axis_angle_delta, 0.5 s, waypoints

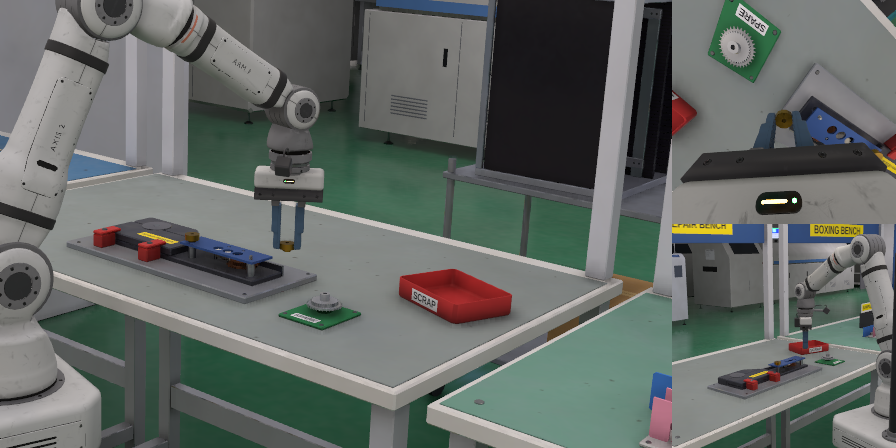R 543 12 91, 0 0 -100, -81 58 0, 23. Camera -448 -1467 592, 57 78 -25, 81 -58 5

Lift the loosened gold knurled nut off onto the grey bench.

position: 1.9 -2.5 -4.9; rotation: 0.00 0.00 -1.00 43.8; gripper: 1.2
